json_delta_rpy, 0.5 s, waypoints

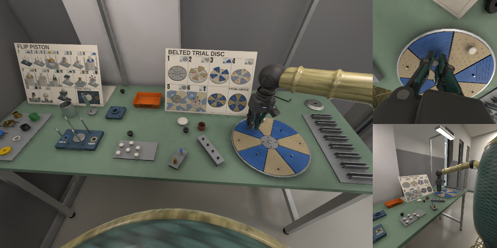R 705 -109 58, 0 0 -100, 38 -92 0, 14. Base. Head 17 47. Camera 127 22 603, 66 20 -73, 29 -96 0

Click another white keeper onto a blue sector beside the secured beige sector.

{"arm": {"position": {"x": 0.5, "y": 0.1, "z": -12.1}, "grip": 0.00}, "head": {"pan": -0.1, "tilt": 0.0}}
